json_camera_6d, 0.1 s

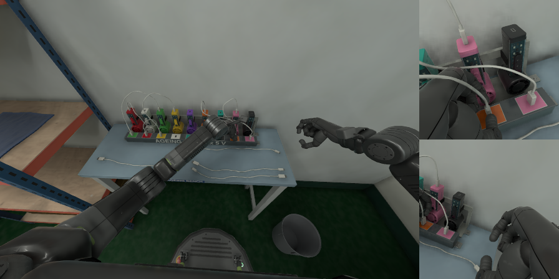R 330 -6 521, -36 40 84, 5 -89 45, 13, tips 17 28 107, 17 67 108, 6 44 74, -10 40 66, -21 39 59. L 132 -20 702, 48 57 67, -5 77 -63, 8, tips 18 -30 106, 18 -64 107, 6 -44 74, -10 -41 66, -22 -39 60. Base. Camera 580, 0 -65 -76
{"right": {"position": [0.330, -0.006, 0.521], "rotation": [-0.930, -0.208, -0.304, 0.053, -0.892, 0.449], "gripper": 0.013, "thumb": [0.017, 0.028, 0.107], "index": [0.017, 0.067, 0.108], "middle": [0.006, 0.044, 0.074], "ring": [-0.010, 0.040, 0.066], "little": [-0.021, 0.039, 0.059]}, "left": {"position": [0.132, -0.020, 0.702], "rotation": [0.875, -0.272, -0.400, -0.047, 0.775, -0.630], "gripper": 0.008, "thumb": [0.018, -0.030, 0.106], "index": [0.018, -0.064, 0.107], "middle": [0.006, -0.044, 0.074], "ring": [-0.010, -0.041, 0.066], "little": [-0.022, -0.039, 0.060]}, "base": [0.000, 0.000, 0.000]}

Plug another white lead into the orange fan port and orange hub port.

{"right": {"position": [0.330, -0.006, 0.521], "rotation": [-0.930, -0.208, -0.304, 0.053, -0.892, 0.449], "gripper": 0.013, "thumb": [0.018, 0.027, 0.107], "index": [0.017, 0.067, 0.108], "middle": [0.006, 0.044, 0.073], "ring": [-0.010, 0.040, 0.066], "little": [-0.021, 0.039, 0.059]}, "left": {"position": [0.132, -0.023, 0.702], "rotation": [0.876, -0.270, -0.400, -0.050, 0.775, -0.630], "gripper": 0.004, "thumb": [0.018, -0.035, 0.106], "index": [0.019, -0.060, 0.108], "middle": [0.006, -0.044, 0.074], "ring": [-0.010, -0.040, 0.066], "little": [-0.022, -0.039, 0.060]}, "base": [0.000, 0.000, 0.000]}
